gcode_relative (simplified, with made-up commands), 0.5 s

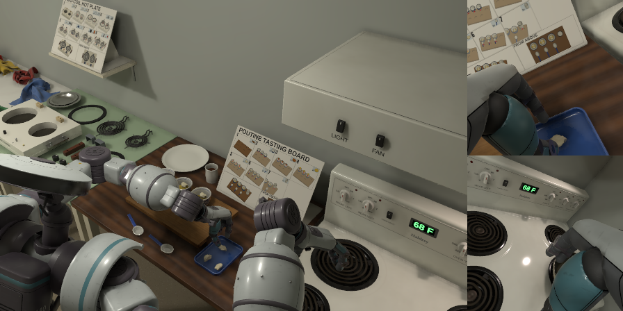R 341 -639 327, -1 0 -100, 63 -78 0, 119, tips 21 -14 152, 30 130 154, 6 130 155. L 566 -262 62, -2 -12 -99, -98 20 0, 16, tips 21 -32 153, 23 -84 155, 9 -54 92. Camera -456 -780 1248, 74 34 -58, 41 -91 -1

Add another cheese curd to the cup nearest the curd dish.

T2 G91 G1 X-2.0 Y4.9 Z-33.1 A0.8 B0.2 C7.8 S10.9
T2 M100 (thumb) 0.0 -3.8 -0.1
T2 M100 (index) 0.2 4.0 -0.1
T2 M100 (middle) 0.0 0.1 -0.4
